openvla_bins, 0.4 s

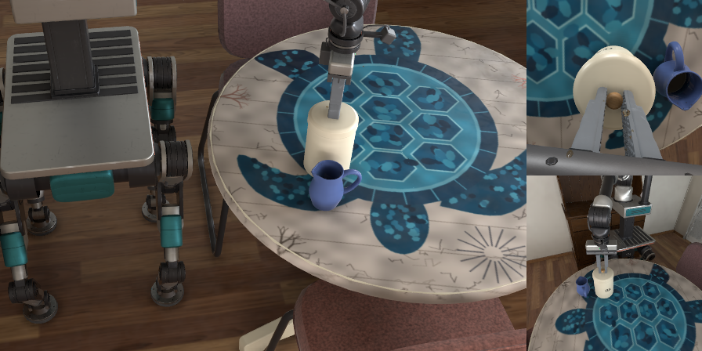R 153 -144 1657, -5 70 71, -15 70 -70, 19. Camera 1961, 5 -70 -71

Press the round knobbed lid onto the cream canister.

128 128 128 128 128 128 1
